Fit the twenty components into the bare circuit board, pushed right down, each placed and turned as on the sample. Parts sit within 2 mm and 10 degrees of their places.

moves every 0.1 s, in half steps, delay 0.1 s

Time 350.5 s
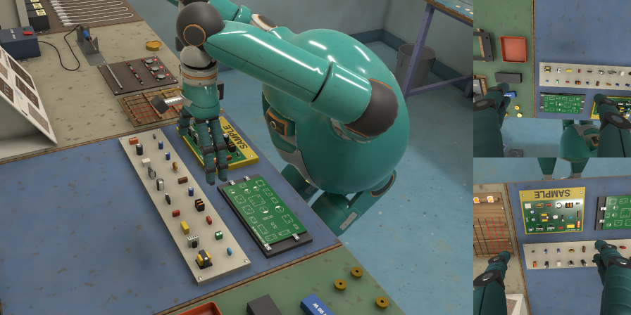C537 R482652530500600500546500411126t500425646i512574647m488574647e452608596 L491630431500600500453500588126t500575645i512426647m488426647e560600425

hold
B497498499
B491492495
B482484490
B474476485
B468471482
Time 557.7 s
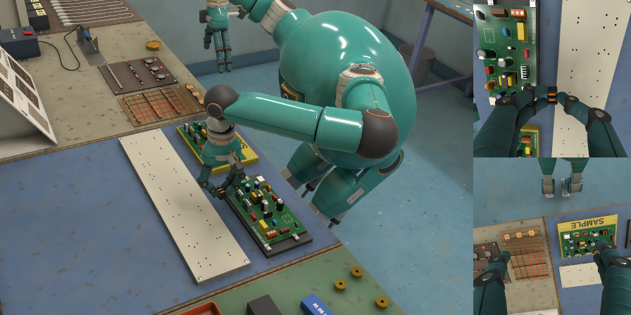C537 R493652572500600500537500407126t500425646i512574647m488574647e471608641 L506684466503600501411503454012t500515646i512485647m488487647e576626444

L634500482
L617510485
L595518489e598512524
L560526492
L527532495
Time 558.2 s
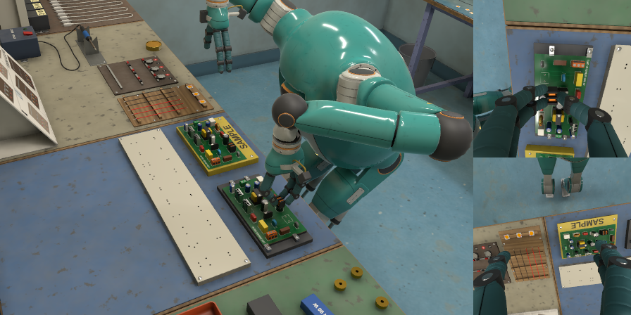C537 R494652572500600500537500407126t500425646i512574647m488574647e471608641 L538685462503600501411503454012t500515646i512485647m488487647e610627448

L508530497
L500522500
L500514500
L500508500
hold
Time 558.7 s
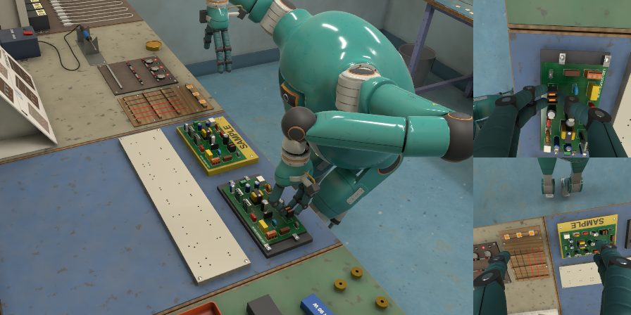C537 R493652572500600500537500407126t500425646i512574647m488574647e471608641 L542691461503600502411504454012t500515646i512485647m488487647e613628449

hold
hold
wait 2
L500502500500508500500
L500504500500516500500
L500504500501512498500
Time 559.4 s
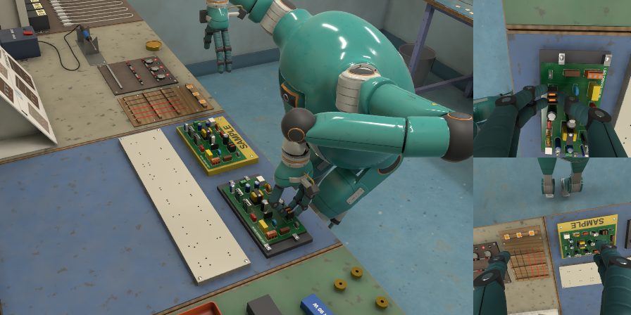C537 R493652572500600500537500407126t500425646i512574647m488574647e471608641 L542692461503600501410504458012t500515646i512485647m488487647e613628449

L500504500
L500504500500502500500
L500504500
L500504500
hold
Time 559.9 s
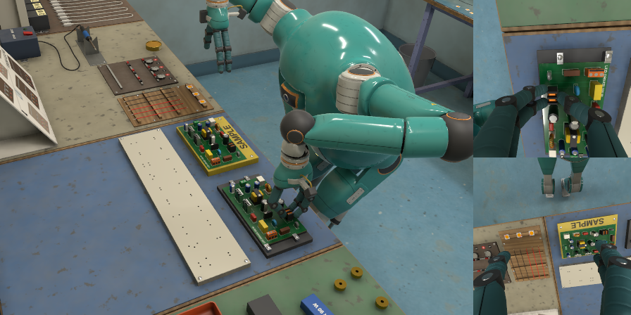C537 R494652572500600500537500407126t500425646i512574647m488574647e471608641 L542693461504600501408504462012t500515646i512485647m488487647e613628448

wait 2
L500502500
L500504500
L500506500
Lt500496499m500503499
L500502500t500499500i500501500m500501500
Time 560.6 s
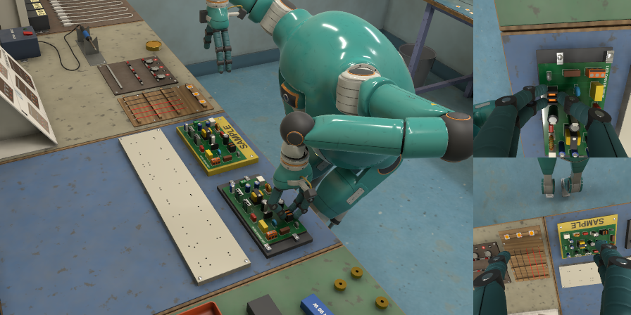C537 R493652572500600500537500407126t500425646i512574647m488574647e471608641 L542694461504600502408504462012t500515646i512485647m488487647e613628448

Lt500501500i500499500m500499500
Lt500502500i500498500m500498500
Lt500503500i500496500m500497500
Lt500503500m500497500
Li500498500m500497500
hold
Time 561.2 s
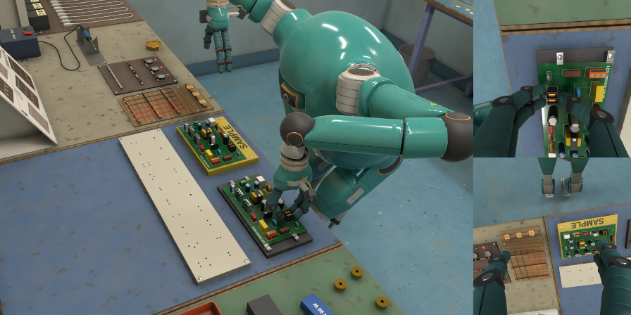C537 R493652572500600500537500407126t500425646i512574647m488574647e471608641 L542694461504600502408504462020t500520646i512481647m488483647e613628448

Lt500500499i500501499
Lt500499499
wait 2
L500496500
L500490500
L500476500
L500464500t500504500i500495500m500496499
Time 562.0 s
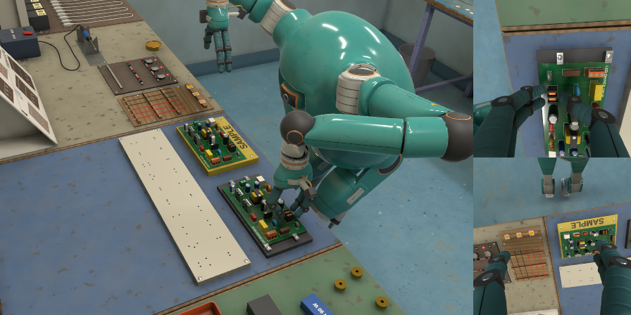C537 R493652572500600500537500407126t500425646i512574647m488574647e471608641 L542693461504600501408504462020t500519645i512482646m488482647e613628448

L497456501t500513500i500487500m500487499
L493452501t500520500i500480500m500480500
L487450500499500502500t500525500i500475500m500475500
L483450498t500523500i500476500m500476500
L480450499499500502500
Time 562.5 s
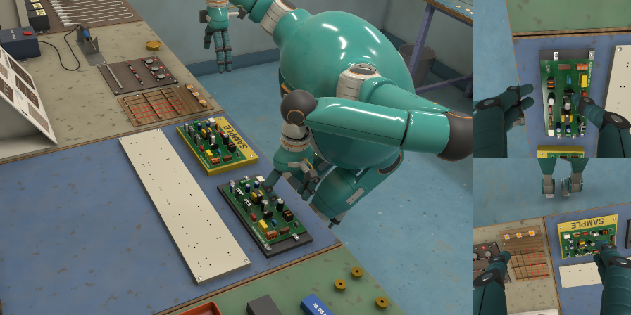C537 R493652572500600500537500407126t500425646i512574647m488574647e471608641 L540680461503600501408503461066t500543646i512459647m488459647e612627448

L478450500499500502500
L478450500
L478452500499500502500
L478454500t500501500
L482460500499500502500
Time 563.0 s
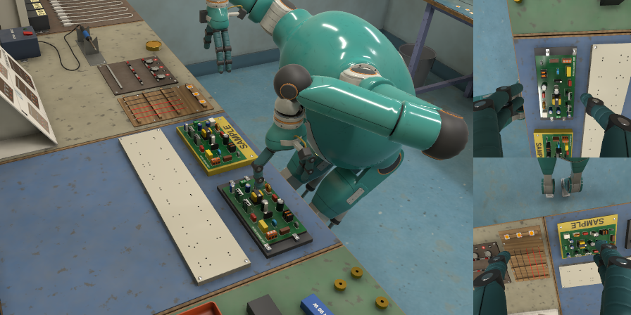C537 R493652572500600500537500407126t500425646i512574647m488574647e471608641 L534667461501600500408501461089t500553646i512447647m488448647e605625447

L487472500
L491486500499500502500
L496494500
hold
hold
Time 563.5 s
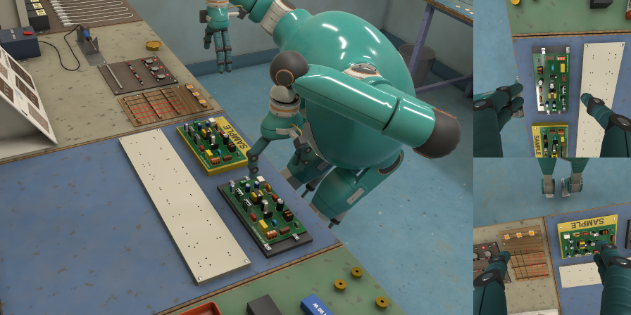C537 R493652572500600500537500407126t500425646i512574647m488574647e471608641 L531662461500600500408500461089t500554646i512447647m488448647e601624446

hold
hold
hold
hold
hold
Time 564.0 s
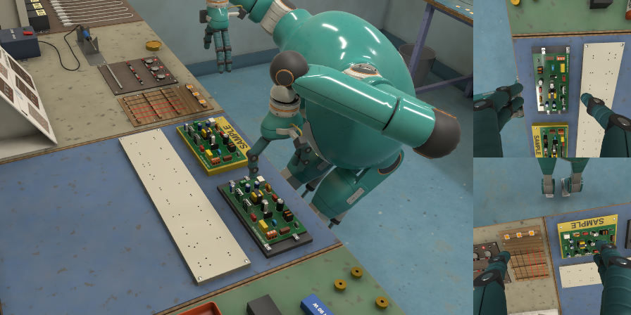C537 R493652572500600500537500407126t500425646i512574647m488574647e471608641 L531662461500600500408500461089t500554646i512447647m488448647e601624446

hold
hold
hold
hold
hold
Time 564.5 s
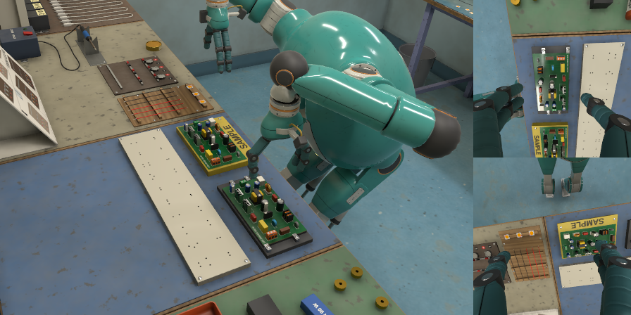C537 R493652572500600500537500407126t500425646i512574647m488574647e471608641 L531662461500600500408500461089t500554646i512447647m488448647e601624446

done
